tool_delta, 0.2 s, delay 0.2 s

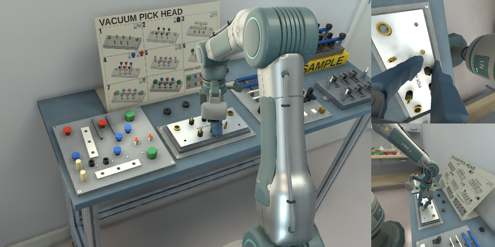R 180 793 845, 19 96 -21, -5 -20 -98, 24. Camera 824, 7 67 74, 99 -11 0

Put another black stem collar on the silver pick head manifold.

R500502496500500500501
